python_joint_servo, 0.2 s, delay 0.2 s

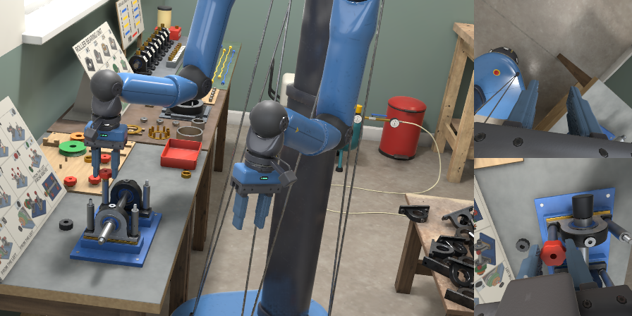R joints -8 9 97 0 -106 144, 483 -157 134, 0 0 -100, -70 72 0, 35. L joints 10 -4 120 0 -108 -119, 419 276 179, 14 2 -99, 94 -32 12, 40. Torso joints 781. Base. Camera 1267 1032 832, -66 -63 -41, -72 69 9
right.servo_j([-0.146, 0.154, 1.700, -0.001, -1.853, 2.517])
right.gripper.move(0.035)
left.servo_j([0.180, -0.066, 2.095, 0.003, -1.892, -2.079])
left.gripper.move(0.040)
torso.move(0.781)
base.move(0.000, 0.000, 0.000)

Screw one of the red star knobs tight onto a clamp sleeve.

right.servo_j([-0.146, 0.152, 1.699, -0.001, -1.849, 2.521])
right.gripper.move(0.050)
